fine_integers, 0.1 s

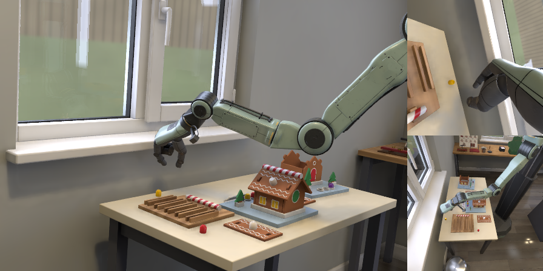R 759 -220 118, -8 -48 -87, 99 -15 -1, 16, tips 20 31 149, 20 81 150, 8 52 89, -13 49 79. Base. Camera 524 1464 501, 8 -98 -17, -99 -9 8
75903,-22015,11774,20914,18092,-5523,1616,1961,3149,14884,2014,8127,14989,822,5223,8932,-1334,4886,7923,0,0,0

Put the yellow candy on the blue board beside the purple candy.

78548,-20908,9826,20866,18106,-5376,1667,1888,3210,14885,2033,8158,15025,817,5234,8955,-1331,4884,7891,19,1,-2
